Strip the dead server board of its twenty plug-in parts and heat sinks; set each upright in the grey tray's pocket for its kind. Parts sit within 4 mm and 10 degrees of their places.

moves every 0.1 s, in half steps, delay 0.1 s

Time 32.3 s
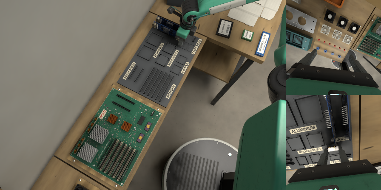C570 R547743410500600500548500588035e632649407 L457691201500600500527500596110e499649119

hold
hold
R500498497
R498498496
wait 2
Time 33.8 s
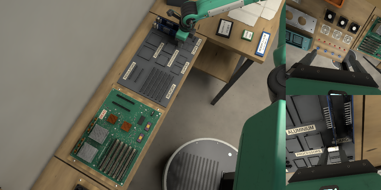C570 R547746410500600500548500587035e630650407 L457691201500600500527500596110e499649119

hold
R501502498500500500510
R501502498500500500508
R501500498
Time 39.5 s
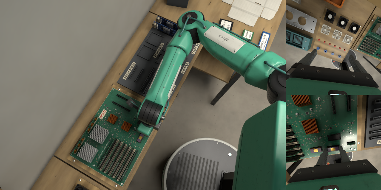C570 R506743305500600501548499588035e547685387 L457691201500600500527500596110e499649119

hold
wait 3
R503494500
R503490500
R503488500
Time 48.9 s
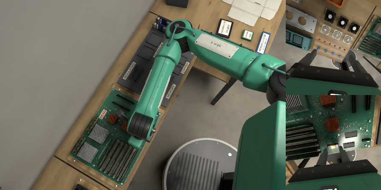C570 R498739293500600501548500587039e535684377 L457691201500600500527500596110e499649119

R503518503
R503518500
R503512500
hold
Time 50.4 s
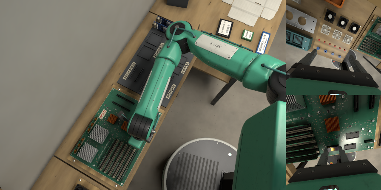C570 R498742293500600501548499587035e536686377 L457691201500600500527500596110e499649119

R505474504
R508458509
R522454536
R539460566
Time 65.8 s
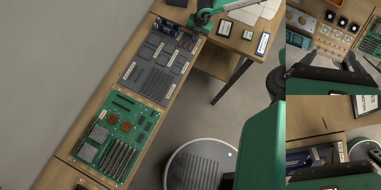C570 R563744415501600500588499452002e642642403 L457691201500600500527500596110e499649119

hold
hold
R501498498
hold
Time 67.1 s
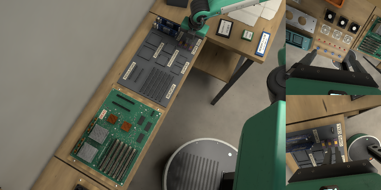C570 R551734399501600500588500452024e635647406 L457691201500600500527500596110e499649119

R440500413
R438498409
R440498413
R440498413e407542511
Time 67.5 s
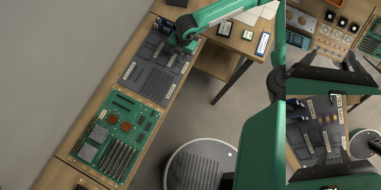C570 R537734380501600500588500452043e619657410 L457691201500600500527500596110e499649119

R438498412
R437498411
R440500413
R440498413
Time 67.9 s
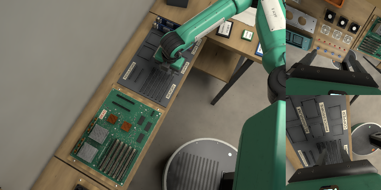C570 R525734363501600501588500452043e602664410 L457691201500600500527500596110e499649119

R440498413
R438498412
R438498412
R438498412e392526457
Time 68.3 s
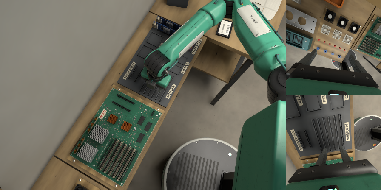C570 R509734341501600501588500452043e573675404 L457691201500600500527500596110e499649119

R440498416e399520452
R440498413e401520446
R441500414
R440500416
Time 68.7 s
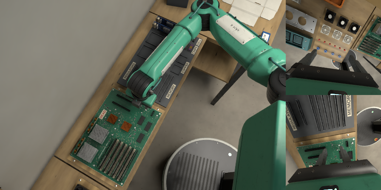C570 R496734325501600501588500452043e556678395 L457691201500600500527500596110e499649119

R446502424
R456508434
R471512457
R485512477
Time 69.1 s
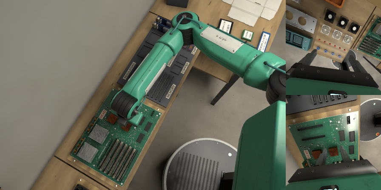C570 R483736306501600501588500452043e537682380 L457691201500600500527500596110e499649119

R496508492
hold
hold
hold
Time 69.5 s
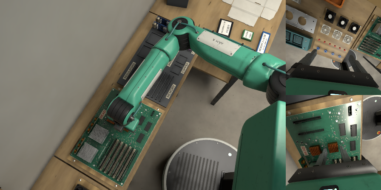C570 R482737305500600500588500452043e537683379 L457691201500600500527500596110e499649119

hold
hold
R503498503
R503498505
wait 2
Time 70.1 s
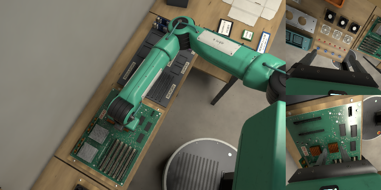C570 R482737305500600500588500452043e537683380 L457691201500600500527500596110e499649119

hold
R503510500
R503520500
R503520500
R501512498
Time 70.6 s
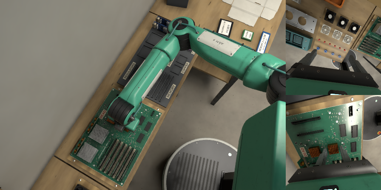C570 R482740305501600500588500452043e537684379 L457691201500600500527500596110e499649119

R503506500
hold
hold
R502498501500500500460
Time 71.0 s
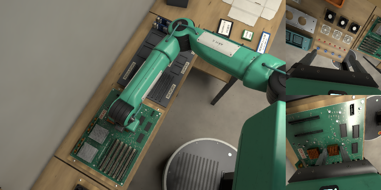C570 R482742305500600500588500452043e537685379 L457691201500600500527500596110e499649119

R502498501500500500460
R502498501500500500465
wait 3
R502494501
R502490501
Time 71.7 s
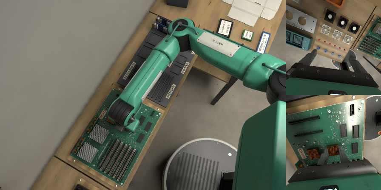C570 R482742305501600500588500452034e537685379 L457691201500600500527500596110e499649119

R503486500
R503488500
R505478504
R510468513
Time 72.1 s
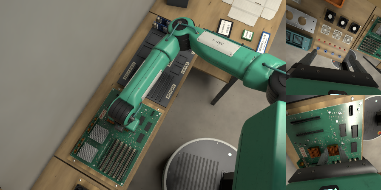C570 R482739305501600500588500452034e537684379 L457691201500600500527500596110e499649119

R529470537
R548478561
R562488578
R567496585
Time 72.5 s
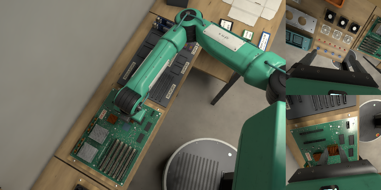C570 R491734317500600500588500452034e548680390 L457691201500600500527500596110e499649119

R569498586
R569498586
R569498589
R569498586
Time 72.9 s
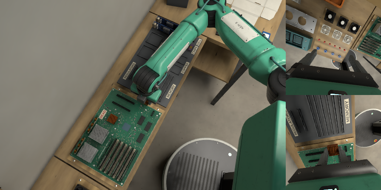C570 R506734336500600500588500452034e571675403 L457691201500600500527500596110e499649119

R569498586
R567498585
R567498585
R569498586
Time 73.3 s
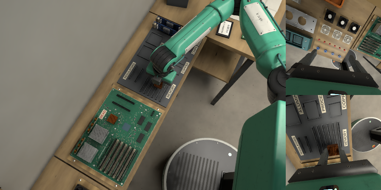C570 R521734355500600500588500452034e596667410 L457691201500600500527500596110e499649119

R567498585
R568498588
R569502586
R566506583
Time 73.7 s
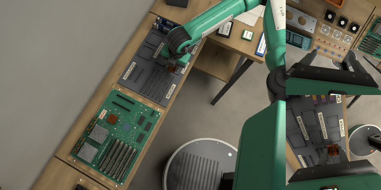C570 R536734374500600500588500452034e619656410 L457691201500600500527500596110e499649119

R559518573
R546528557
R527532536
R513526513
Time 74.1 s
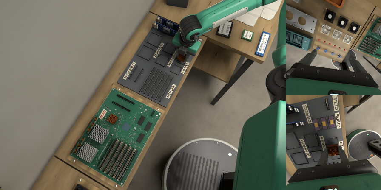C570 R546740387501600500588499452034e630650408 L457691201500600500527500596110e499649119

R506514502
R503502500
hold
hold
hold
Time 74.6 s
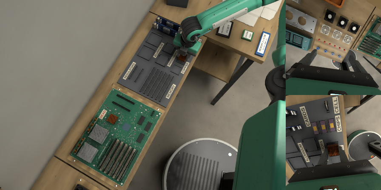C570 R547742388501600500588499452034e630650408 L457691201500600500527500596110e499649119

hold
R500498497
hold
R500496497
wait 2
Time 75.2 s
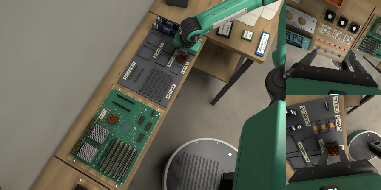C570 R546742387501600500588499452034e629651408 L457691201500600500527500596110e499649119

hold
R501510498
R503520497
R501520498
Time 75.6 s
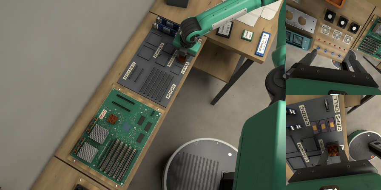C570 R546743387501600500588499452034e629651408 L457691201500600500527500596110e499649119

R501514498
R503506500
hold
hold
R503500500500500500510
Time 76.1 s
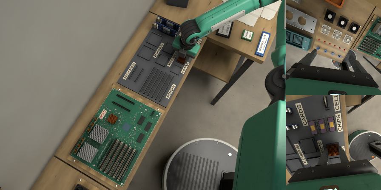C570 R546746387501600500588500452034e628652408 L457691201500600500527500596110e499649119

R503500500500500500509
R501500498
hold
hold
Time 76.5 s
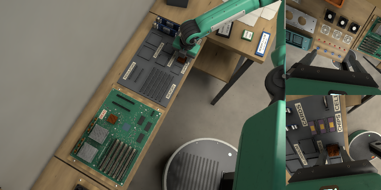C570 R546746387501600500588499452043e628652408 L457691201500600500527500596110e499649119

hold
R501480498
R500460497
R486442486
R470436470
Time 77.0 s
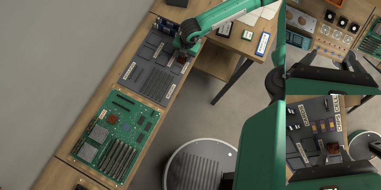C570 R546742387501600500588499452043e629651408 L457691201500600500527500596110e499649119

R450450451
R433472434
R425486427e400544513
R425494427
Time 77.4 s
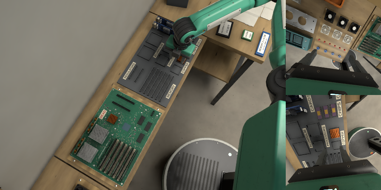C570 R535732377501600500588500452043e620656410 L457691201499600500527500596110e499649119

R424496426
R425500424
R425500424
R425498427
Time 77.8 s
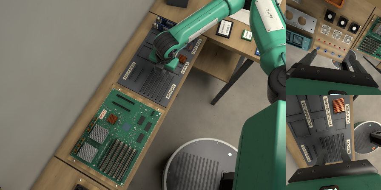C570 R516731359501600500588499452043e590668409 L457691201500600500527500596110e499649119

R424498426
R425498427
R427498426e396518460
R427498426
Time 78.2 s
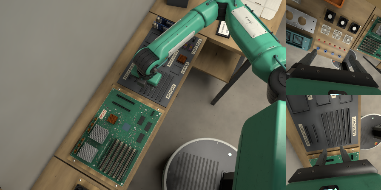C570 R501731345501600501588499452043e572673404 L457691201500600500527500596110e499649119

R427498429
R425500427
R424500426
R427502429
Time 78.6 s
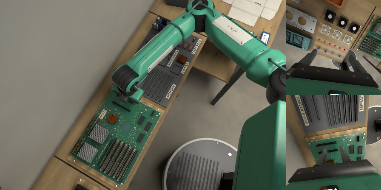C570 R481731327501600500588499452043e545677389 L457691201500600500527500596110e499649119

R438512438
R449520449
R469522469
R488520490
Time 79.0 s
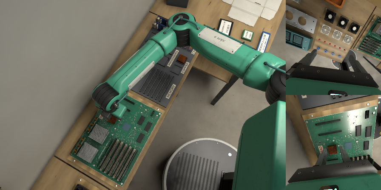C570 R468735313501600501588499452043e534680378 L457691201500600500527500596110e499649119

R498512499
R502504501
hold
hold
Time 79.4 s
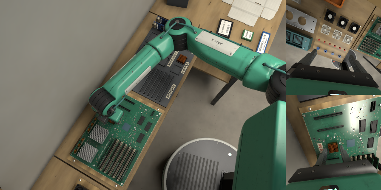C570 R467737313501600500588499452043e534681377 L457691201500600500527500596110e499649119

hold
hold
R503498503
R505498504
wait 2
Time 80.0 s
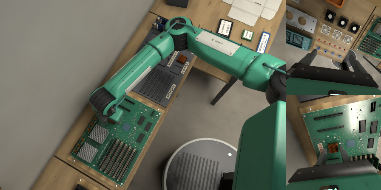C570 R467737313501600500588500452043e534681378 L457691201500600500527500596110e499649119

hold
R502510501
R502520501
R502520501
R502514501
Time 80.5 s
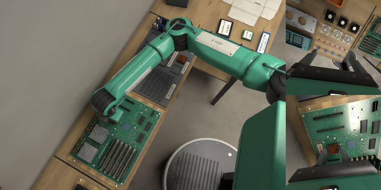C570 R467740313501600500588500452043e534682377 L457691201500600500527500596110e499649119

R503506500
hold
R503498500499500502460
R502498501499500502460
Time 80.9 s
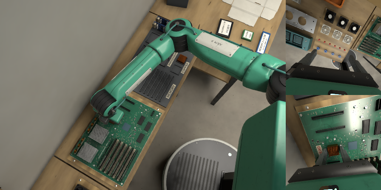C570 R467742313501600500588500452043e534683377 L457691201500600500527500596110e499649119

R502498501500500500465
hold
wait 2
R503494503
R503490503
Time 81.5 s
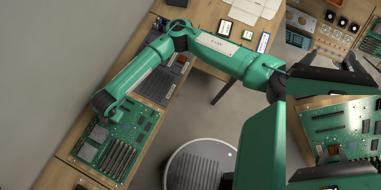C570 R467742313500600500588500452034e534683377 L457691201500600500527500596110e499649119

R502486501
R502486501
R504474501
R510460506
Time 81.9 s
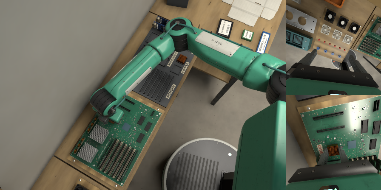C570 R467739313501600500588500452034e534682377 L457691201500600500527500596110e499649119

R531456526
R552460546
R569472560
R578486565
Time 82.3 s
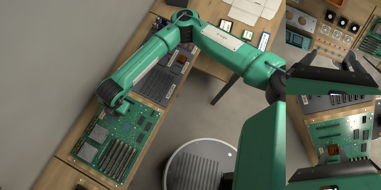C570 R475730320500600500588500452034e539678384 L457691201500600500527500596110e499649119

R580496567
R580500567
R581500568
R581498568
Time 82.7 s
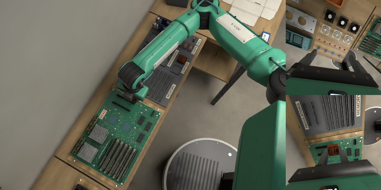C570 R493730335500600500588500452034e558675397 L457691201500600500527500596110e499649119

R580498567
R581498568
R581500568
R580500567
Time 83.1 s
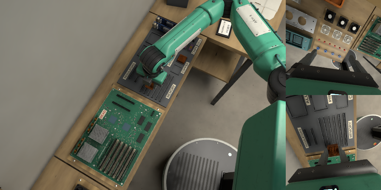C570 R510730350500600500588500452034e580671407 L457691201500600500527500596110e499649119

R579498568
R579500568
R578506565
R577518561
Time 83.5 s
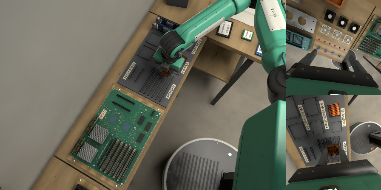C570 R530731367500600500588500452034e610660411 L457691201500600500527500596110e499649119

R558536549
R540548533
R522544518
R509528505
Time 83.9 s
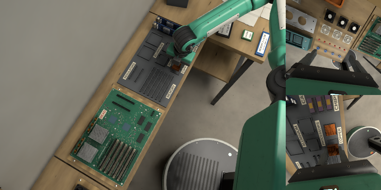C570 R539740375501600500588500452034e620657410 L457691201500600500527500596110e499649119

R503512500
hold
hold
hold
hold
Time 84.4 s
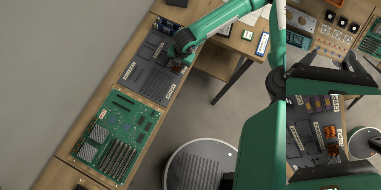C570 R539742375501600500588500452034e620657410 L457691201500600500527500596110e499649119

R501498498
R501498496
hold
R500498497
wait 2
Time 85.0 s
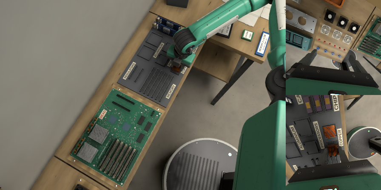C570 R539742374501600500588500452034e619657410 L457691201500600500527500596110e499649119

hold
R503508500
R503518500
R502520501
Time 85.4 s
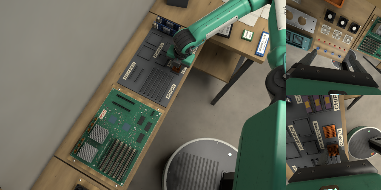C570 R539743374501600500588500452034e619657410 L457691201500600500527500596110e499649119

R500514500
R501506498
hold
hold
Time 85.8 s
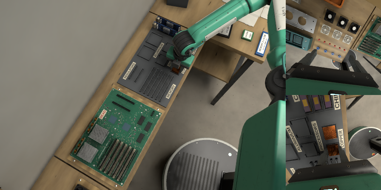C570 R539746374500600500588500452034e618658410 L457691201500600500527500596110e499649119

R501502498500500500510
R501502498500500500509
hold
hold
hold
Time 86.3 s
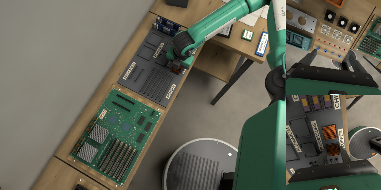C570 R539746374500600500588500452043e618659410 L457691201500600500527500596110e499649119

hold
R501480498
R500460497
R494440492
R484428482
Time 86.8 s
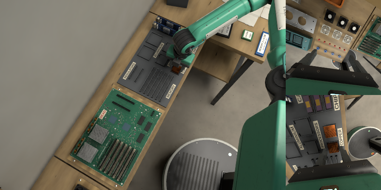C570 R539741374501600500588500452043e619657410 L457691201500600500527500596110e499649119

R462434461
R442450444500500500523e420524506
R430472434
R425488430
